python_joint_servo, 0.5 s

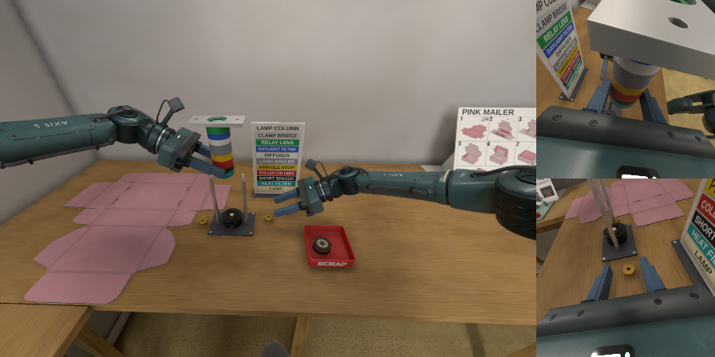R joints 91 28 -117 71 -3 45 -100, 554 -15 59, 0 89 -45, 100 0 0, 46. L joints 109 50 -113 87 -16 57 -80, 515 123 215, 1 -89 -46, -100 -1 0, 47. Torso joints 353. Base. Camera 118 3 450, 83 2 -56, 3 -100 0
right.servo_j([1.592, 0.497, -2.049, 1.237, -0.056, 0.785, -1.738])
right.gripper.move(0.046)
left.servo_j([1.908, 0.876, -1.966, 1.513, -0.274, 0.996, -1.388])
left.gripper.move(0.047)
torso.move(0.353)
base.move(0.000, 0.000, 0.000)

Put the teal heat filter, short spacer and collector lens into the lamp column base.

right.servo_j([1.592, 0.497, -2.049, 1.236, -0.056, 0.786, -1.739])
left.servo_j([1.706, 0.825, -1.930, 1.407, -0.283, 0.966, -1.545])
left.gripper.move(0.036)
